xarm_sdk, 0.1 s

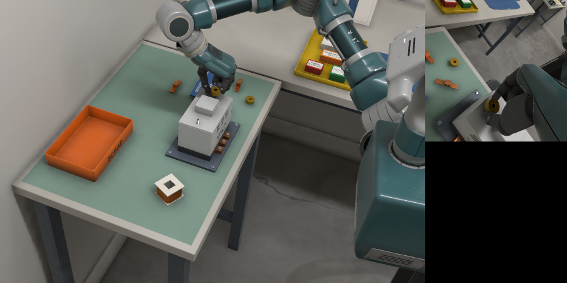R 452 -274 128, 0 0 -100, -97 -24 0, 10, tips 16 28 124, 16 62 124, 7 45 63, -10 43 55, -22 42 51. Base. Camera 295 740 977, 11 -70 -71, -97 -22 7
arm.set_servo_cartesian([452.3, -273.6, 127.7, 180.0, 0.2, -76.0])
arm.set_gripper_position(90)
arm.move_thumb(16.0, 27.9, 123.9)
arm.move_index(15.7, 61.6, 124.0)
arm.move_middle(6.5, 44.5, 62.6)
arm.move_ring(-9.9, 43.4, 55.4)
arm.move_little(-22.0, 42.2, 50.6)
base.move(0.0, 0.0, 0.0)

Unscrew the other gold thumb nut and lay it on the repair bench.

arm.set_servo_cartesian([452.1, -274.3, 134.1, 180.5, -0.1, -78.5])
arm.set_gripper_position(0)
arm.move_thumb(16.6, 45.2, 118.6)
arm.move_index(18.3, 47.1, 118.7)
arm.move_middle(6.5, 44.6, 62.7)
arm.move_ring(-10.0, 43.7, 55.3)
arm.move_little(-21.3, 41.4, 51.4)
